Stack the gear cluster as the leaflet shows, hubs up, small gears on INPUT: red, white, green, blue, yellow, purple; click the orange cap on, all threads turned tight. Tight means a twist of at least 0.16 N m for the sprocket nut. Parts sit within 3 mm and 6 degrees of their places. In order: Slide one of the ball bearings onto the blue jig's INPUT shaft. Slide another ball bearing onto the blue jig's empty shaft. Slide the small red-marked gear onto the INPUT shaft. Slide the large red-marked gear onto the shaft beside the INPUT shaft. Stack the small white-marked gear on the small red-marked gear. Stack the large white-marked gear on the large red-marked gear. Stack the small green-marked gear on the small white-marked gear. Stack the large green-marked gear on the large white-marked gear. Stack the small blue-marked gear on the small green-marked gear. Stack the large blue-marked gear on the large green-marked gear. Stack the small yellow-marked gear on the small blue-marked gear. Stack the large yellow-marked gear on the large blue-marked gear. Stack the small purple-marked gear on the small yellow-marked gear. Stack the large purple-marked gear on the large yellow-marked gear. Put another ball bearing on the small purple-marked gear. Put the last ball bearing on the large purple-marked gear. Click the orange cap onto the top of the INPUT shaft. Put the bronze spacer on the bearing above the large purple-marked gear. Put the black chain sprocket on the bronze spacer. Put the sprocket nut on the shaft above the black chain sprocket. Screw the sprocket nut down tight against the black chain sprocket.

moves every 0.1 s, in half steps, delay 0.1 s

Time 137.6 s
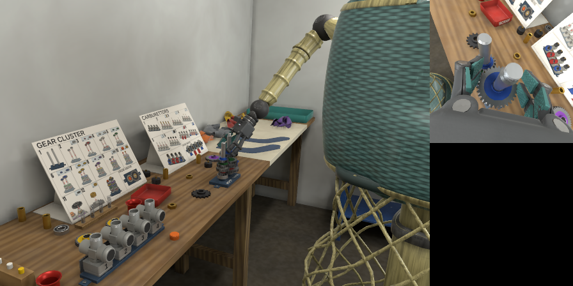C517 R518621621437572471458501591077e627490669

R500504500500502500510
R500502500500502500508
hold
hold
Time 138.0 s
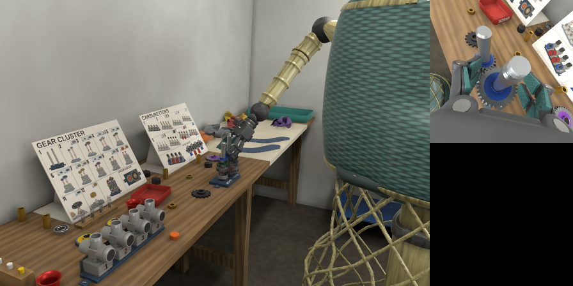C517 R518623621437572472459500591085e626490669

R500500498
hold
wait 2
R500486500
R500470500502498500500
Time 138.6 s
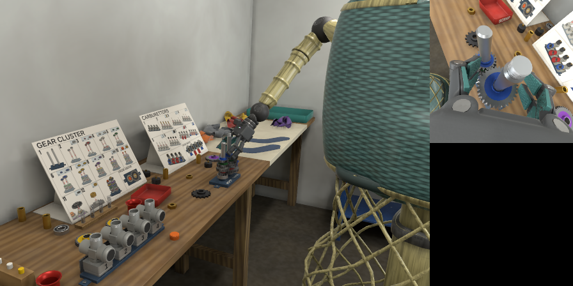C517 R518622621437572472459500591085e626489669

R500442500
R500420498500500500500
R500408498
R500410498
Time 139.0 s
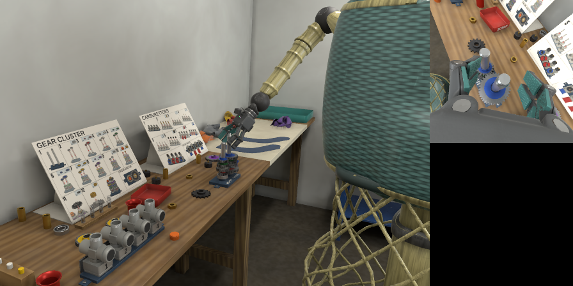C517 R518606621437572472459500591085e630476666

R500424500
R500440500
R498460498
R498476498
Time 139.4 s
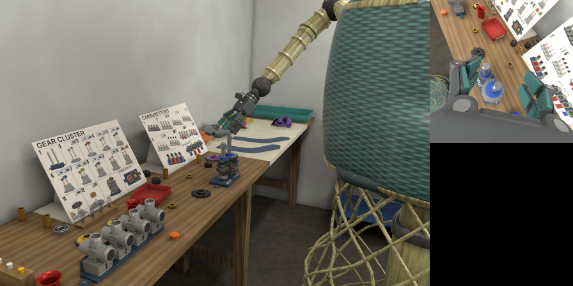C517 R518592621437572472459500591085e634465663

R500490498
hold
hold
hold
B500500505
